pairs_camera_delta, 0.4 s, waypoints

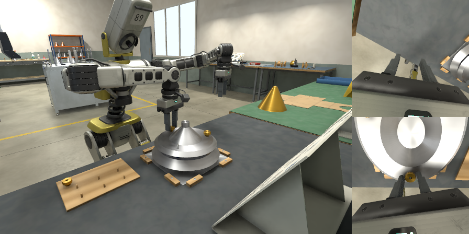R -19 37 784, 2 94 34, -60 28 -75, 33. L 237 -121 987, 2 94 34, -51 30 -81, 52. Base. Camera 1224, -1 -94 -34

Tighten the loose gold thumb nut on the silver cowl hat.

R: position x=+0 y=+0 z=+0 rotation rx=-0.4 ry=-34.7 rz=-12.4 grip=-29 | L: position x=+0 y=+0 z=+0 | base forward=+0 left=+0 turn_left=+0.0
